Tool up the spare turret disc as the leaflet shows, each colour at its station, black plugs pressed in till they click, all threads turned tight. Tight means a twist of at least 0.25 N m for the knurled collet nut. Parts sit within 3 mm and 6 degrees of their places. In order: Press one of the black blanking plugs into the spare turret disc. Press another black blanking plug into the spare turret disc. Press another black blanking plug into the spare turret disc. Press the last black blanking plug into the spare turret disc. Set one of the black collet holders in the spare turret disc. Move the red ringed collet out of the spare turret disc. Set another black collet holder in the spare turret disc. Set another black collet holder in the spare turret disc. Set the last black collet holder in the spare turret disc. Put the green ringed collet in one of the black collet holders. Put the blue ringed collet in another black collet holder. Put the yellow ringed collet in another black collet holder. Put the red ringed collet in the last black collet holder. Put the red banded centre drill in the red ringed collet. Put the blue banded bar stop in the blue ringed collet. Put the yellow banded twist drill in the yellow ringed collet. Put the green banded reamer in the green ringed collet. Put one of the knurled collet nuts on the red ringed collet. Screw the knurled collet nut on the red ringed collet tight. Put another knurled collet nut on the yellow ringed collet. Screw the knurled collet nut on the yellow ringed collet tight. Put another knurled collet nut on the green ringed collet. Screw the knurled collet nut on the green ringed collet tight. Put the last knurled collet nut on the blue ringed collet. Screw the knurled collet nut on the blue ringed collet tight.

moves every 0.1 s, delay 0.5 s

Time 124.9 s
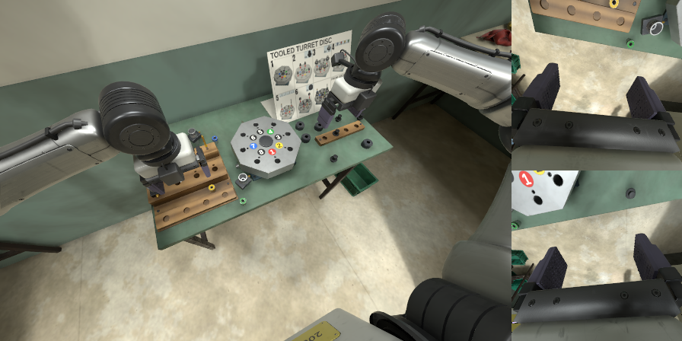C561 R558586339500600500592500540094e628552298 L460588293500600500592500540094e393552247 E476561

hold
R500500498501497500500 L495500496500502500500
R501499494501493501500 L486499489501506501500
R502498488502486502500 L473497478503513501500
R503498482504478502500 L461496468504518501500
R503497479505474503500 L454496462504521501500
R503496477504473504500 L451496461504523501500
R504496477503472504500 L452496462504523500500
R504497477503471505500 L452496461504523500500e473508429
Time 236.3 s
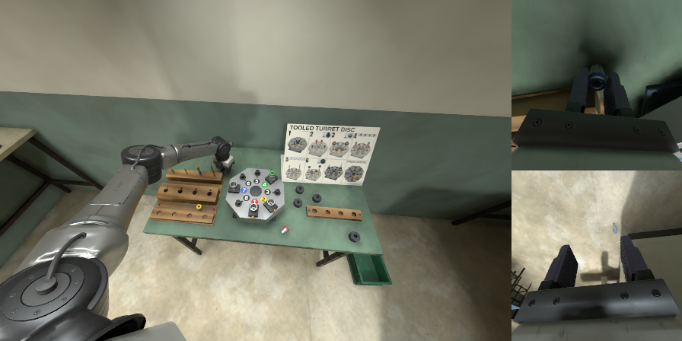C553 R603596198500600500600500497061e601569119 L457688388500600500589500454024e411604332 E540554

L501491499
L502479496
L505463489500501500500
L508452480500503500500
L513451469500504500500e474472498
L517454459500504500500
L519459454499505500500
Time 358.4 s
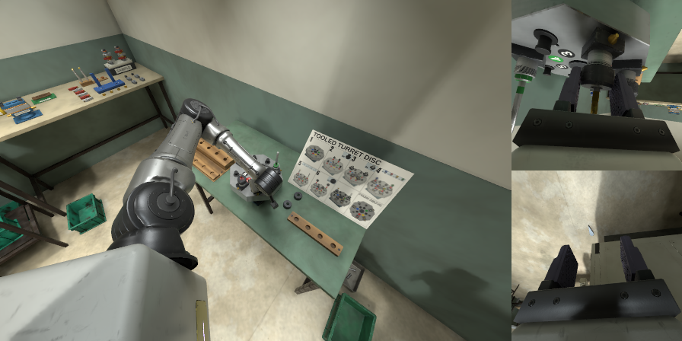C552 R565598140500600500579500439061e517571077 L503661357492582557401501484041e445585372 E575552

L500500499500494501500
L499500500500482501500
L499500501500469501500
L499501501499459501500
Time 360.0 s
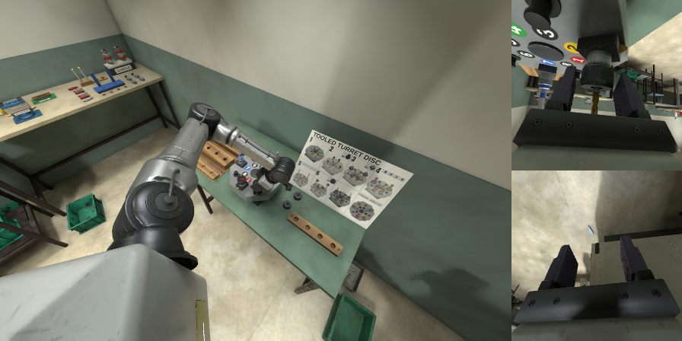C552 R565598140500600500579500439061e517571077 L502661356444582513477500403053e456590372 E575552

L502500498500445500500
L502500499500446500500
L501500500500448500500
L501500500500452499500
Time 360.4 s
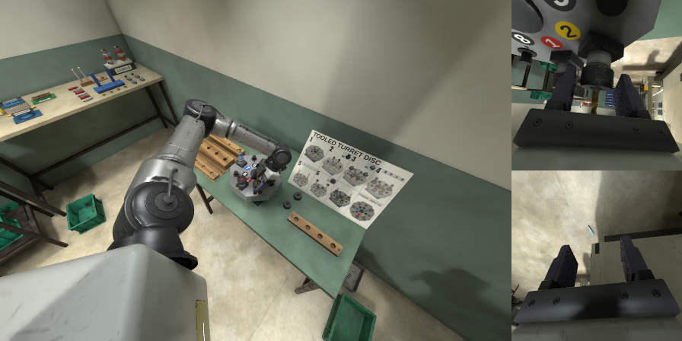C552 R565598140500600500579500439061e517571077 L502661355453582468556500417053e449586372 E575552

L501499499500462499500
L501500500500473500460
L501500500500484500460
L500500500500493500460
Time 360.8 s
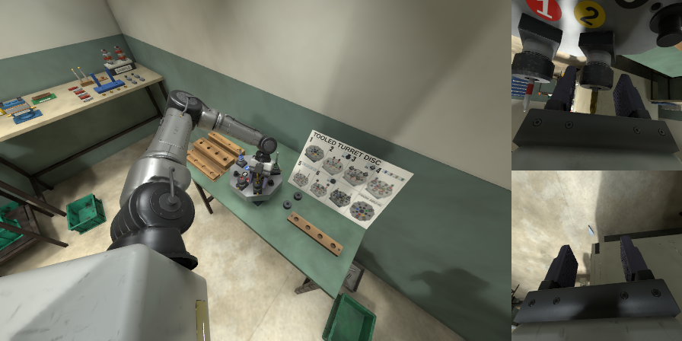C552 R565598140500600500579500439061e517571077 L503661354491582443599500485053e438577371 E575552

L499500499500506500500
L499500499500518500460
L499500499500529500460
L499500499500539500500
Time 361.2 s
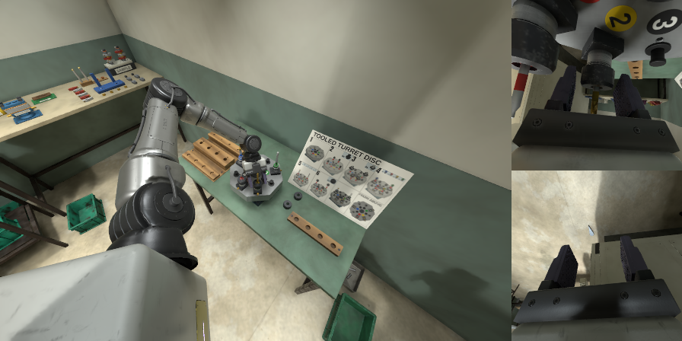C552 R565598140500600500579500439061e517571077 L503661355521582447593500536053e432570370 E575552

L498500499499548500500
L498500499499553500500
L498500500499555500500
L498500500499556500500e527520501
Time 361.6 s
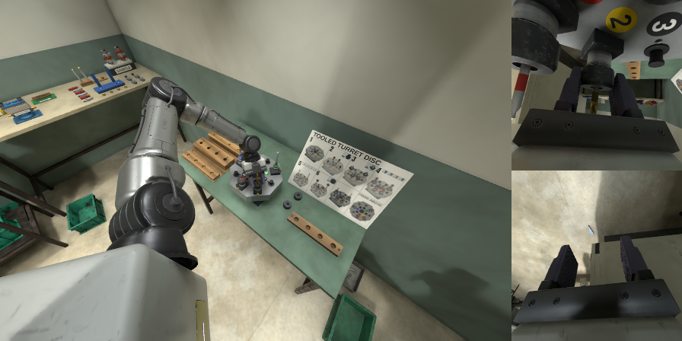C552 R565598140500600500579500439061e517571077 L503661355513582444597500523040e435573370 E575552

L498500501499557500500
L499500501499557500500
L499500501499556500500
L499500501499556500500e511504500
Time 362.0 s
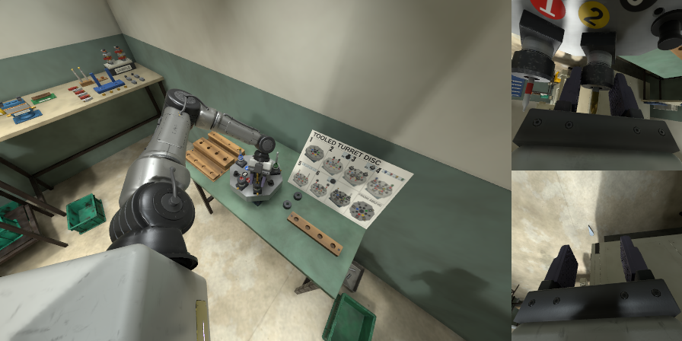C552 R565598140500600500579500439061e517571077 L502661355473582450588501453040e445584372 E575552

L500500502499556500500
L501500502499556501500
L501500502500556501500
L501500501500555500500
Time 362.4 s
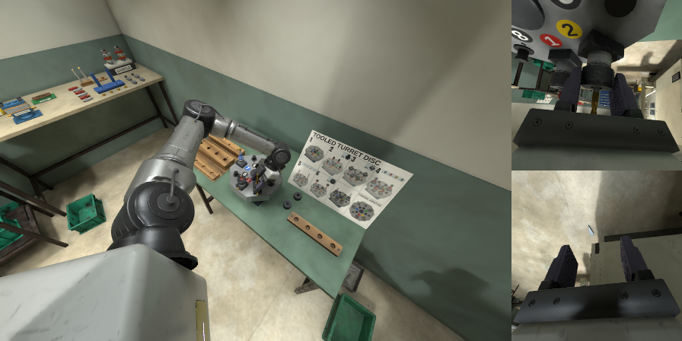C552 R565598140500600500579500439061e517571077 L502662355444582487524501403040e454590372 E575552

L502500501500549501500
L502500500500541501500
L501500500500531500500
L501500500500523501500
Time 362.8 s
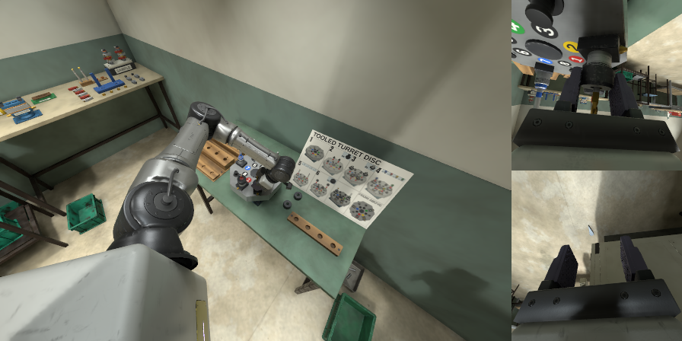C552 R565598140500600500579500439061e517571077 L502661356453582532444500417040e455590372 E575552

L501500500500517501500
L501500500500515500500
L501500500500514500500
L501500500500514501500
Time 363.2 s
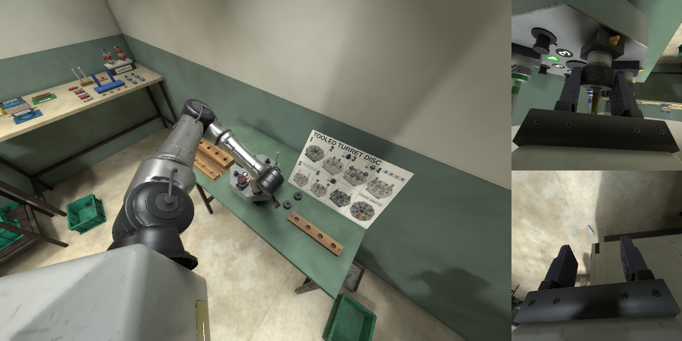C552 R565598140500600500579500439061e517571077 L502661357484582555404500472040e448587372 E575552

L501500500500515501500
L501500500500515500500
L501500500500514500500
L501500499500513500500
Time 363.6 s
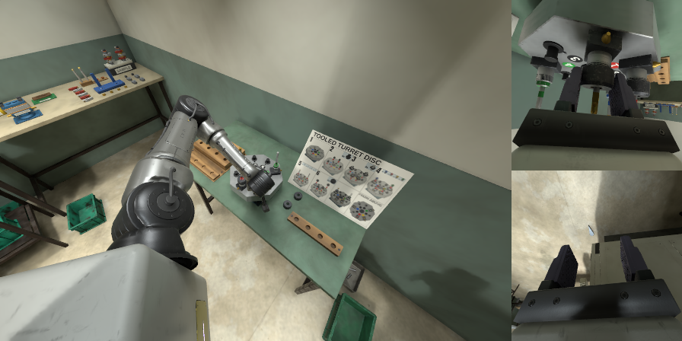C552 R565598140500600500579500439061e517571077 L503661357498582558400500497040e445584372 E575552

L501500499500509500500
hold
hold
L501500500500503501513
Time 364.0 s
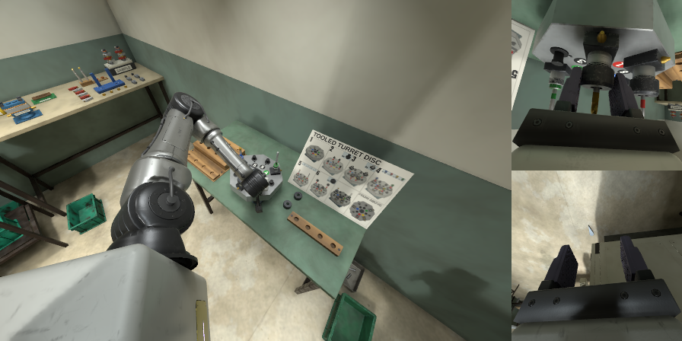C552 R565598140500600500579500439061e517571077 L503661357509582557401500515040e441582371 E575552

hold
hold
L501500500500503500500
hold
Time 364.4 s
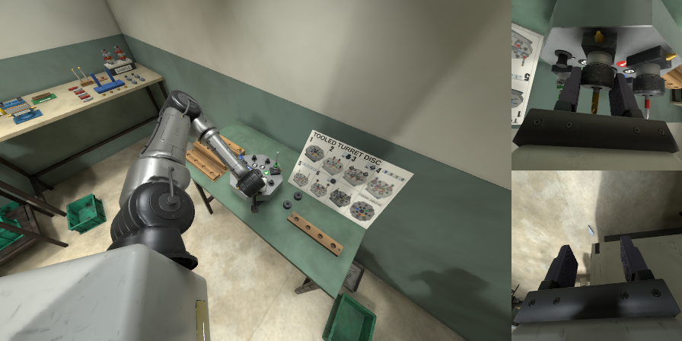C552 R565598140500600500579500439061e517571077 L503661357513582556403500522040e440581371 E575552

L499500500
L499496500500499500500
L500489500500497500500
L503477503500497500504
L506464509500497500500
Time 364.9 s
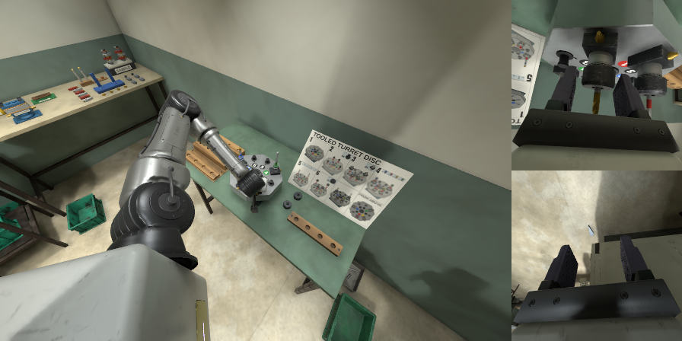C552 R565598140500600500579500439061e517571077 L503661357514582556403500525053e440581371 E575552

L510454514500496500500
L513450516500493500500
L514454511500487500500
L513463500500480500500
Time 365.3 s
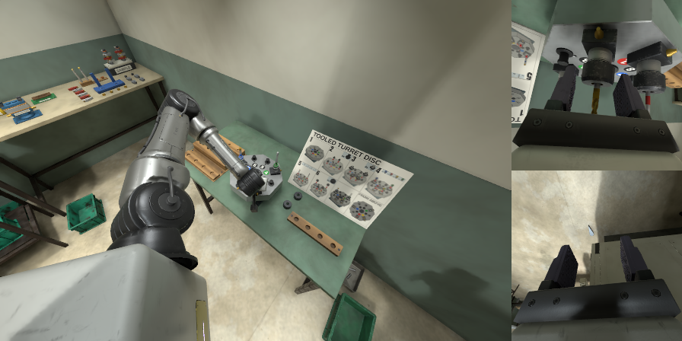C552 R565598140500600500579500439061e517571077 L503658356513582556403500522053e439579371 E575552

L516481491500474500500
L521505487500471500500
L526525490500469501500e557530502
L531536495501469501500
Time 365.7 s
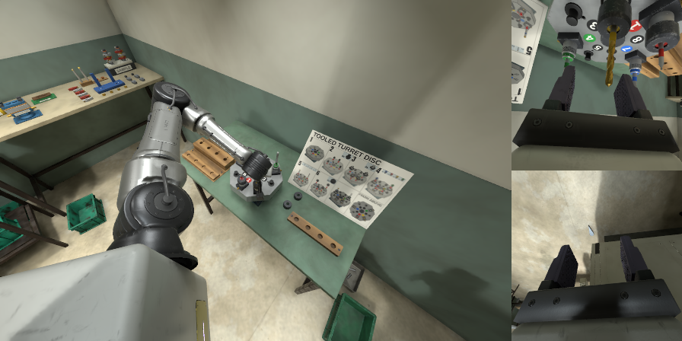C552 R565598140500600500579500439061e517571077 L508638362508582557401500513057e436574371 E575552

L533540500501469500500
L532543501500469500500
L532543501500469500500
L534543500500469500500e544523484
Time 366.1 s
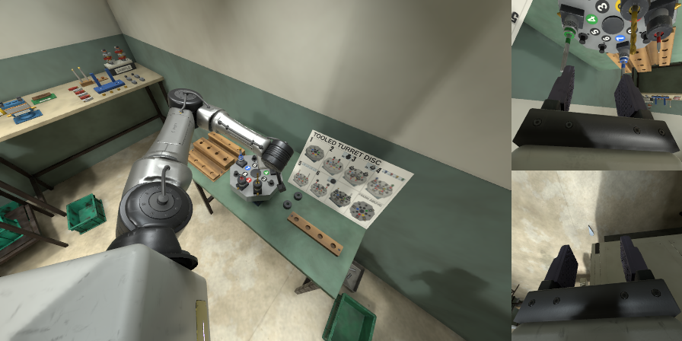C552 R565598140500600500579500439061e517571077 L515634359486582555403500474057e455584372 E575552

L534543500500470499500e545521481
L535543501500470499500e542524477
L533543501500470499500
L530543500500472499500
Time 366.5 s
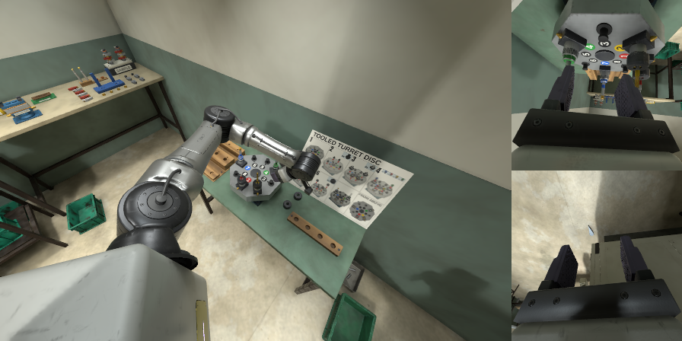C552 R565598140500600500579500439061e517571077 L529652358461582542426499433057e476598368 E575552

L524538500500477499500
L515528500501485499500
L506517501501492499500
hold
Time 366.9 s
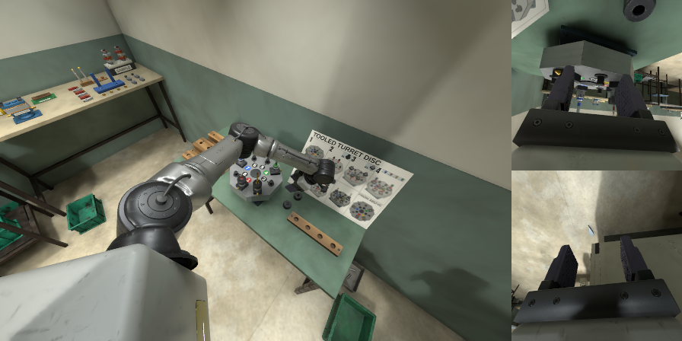C552 R565598140500600500579500439061e517571077 L544670358446581520464499407057e495608358 E575552

L500502502
hold
hold
L500504500500502500500
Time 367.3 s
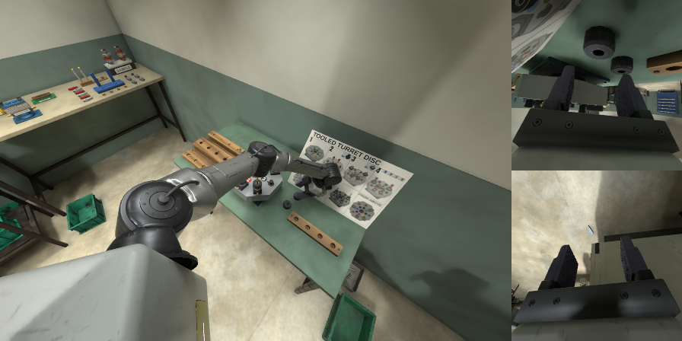C551 R565593145500600500580500440061e518567081 L551680362442581503495500400057e503611352 E575552

L500509501500504500500
L501515500500504500500
L501518500500503500500
L500514500
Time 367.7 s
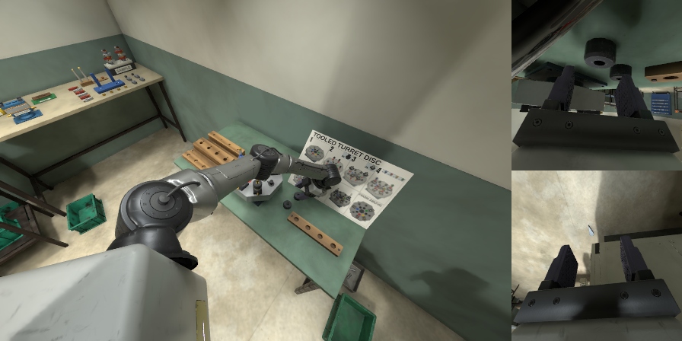C552 R565598140500600500579500439061e517571077 L554685358443582503495500400057e505615348 E575552

L500508500
hold
L500501500
L500501500500500500460
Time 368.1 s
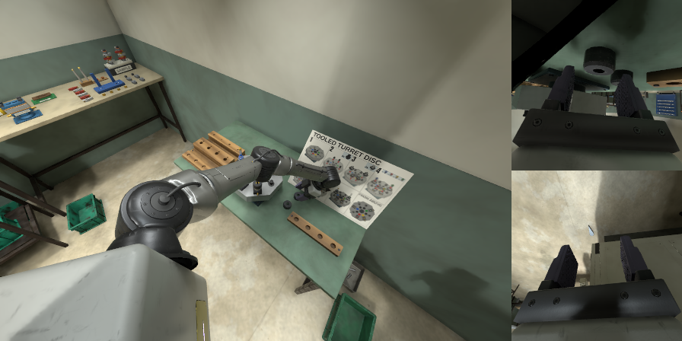C552 R565598140500600500579500439061e517571077 L554690359443582505490500400057e507618345 E575552

L500500500500500500460
L500500500500500500460
L500500500500500500460
L500500500500500500460
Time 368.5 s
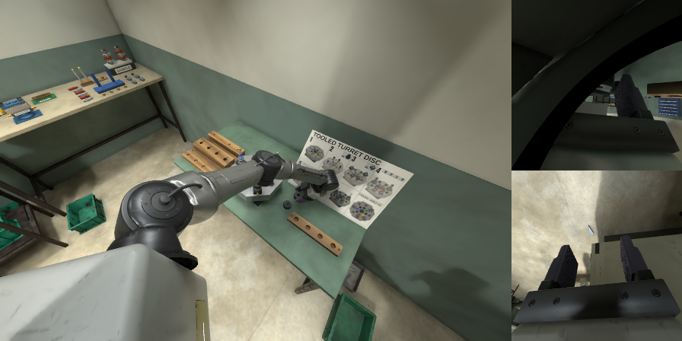C552 R565598140500600500579500439061e517571077 L554693359443582506490500401057e508619343 E575552

L500500500500500500490
L500500500500500500490
L500500500500500500490
hold
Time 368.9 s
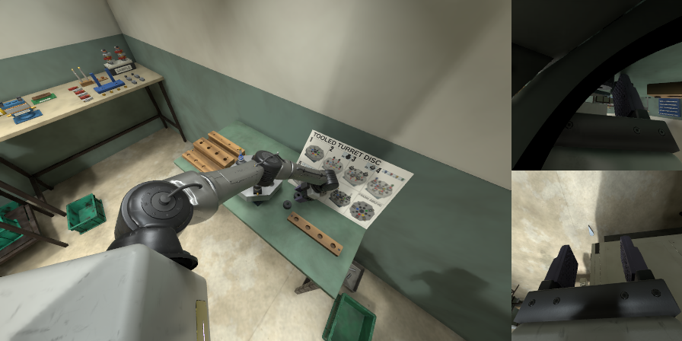C552 R565598140500600500579500439061e517571077 L554693359443582506490500401042e508619343 E575552

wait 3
L500492500
L500481500500499500500
L500467500500495500500
L499458500500489500500
L498457501500481500500e488481518
L496462501499474500500e489480517
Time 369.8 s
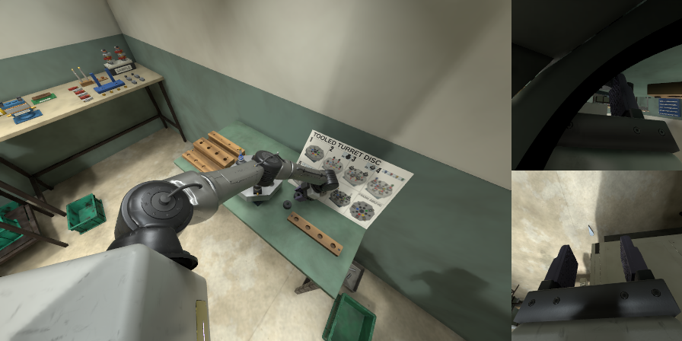C552 R565598140500600500579500439061e517571077 L554693359443582506489500401041e508619344 E575552

L494467502499470501500e487482516
L492470503500468501500e483484517
L491472504500468500500e479489517
L491473506500469500500e473491515
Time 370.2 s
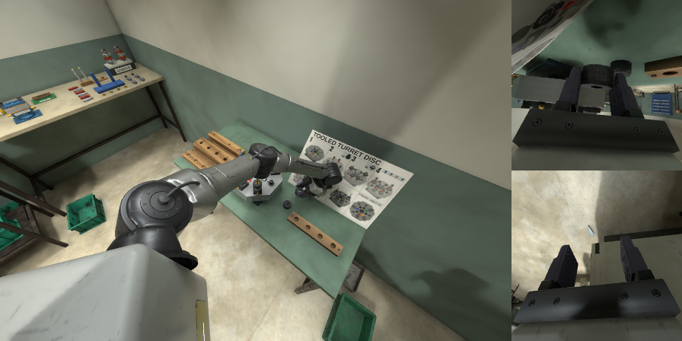C552 R565598140500600500579500439061e517571077 L553678358443582500501500400041e503612352 E575552

L489475507500469500500e470492515
L489476508499468500500e470488516
L488477509499468500500e467487515
L488477510500469500500
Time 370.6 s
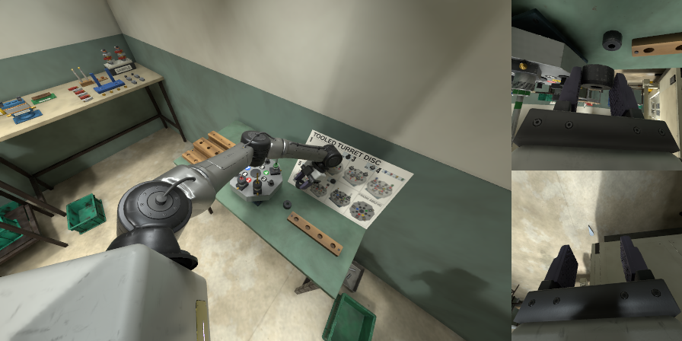C552 R565598140500600500579500439061e517571077 L551664359449582474545500411041e495605359 E575552

L487478511500469500500
L486479512500468500500
L485480513500469500500
L485480513500469500500
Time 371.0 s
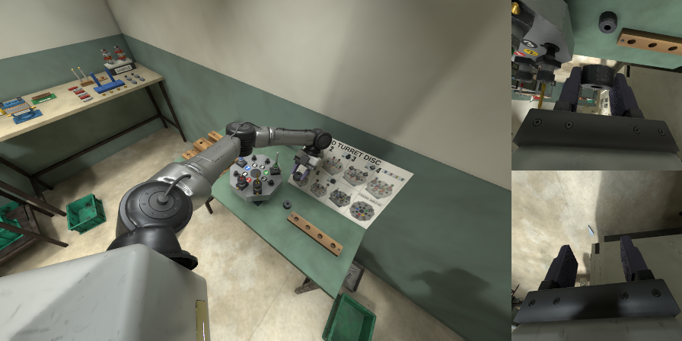C552 R565598140500600500579500439061e517571077 L546653362466582453581500441041e482600366 E575552

L486480514500469500500
L486480515500469500500
L485480515499468500500
L484482515500469500500
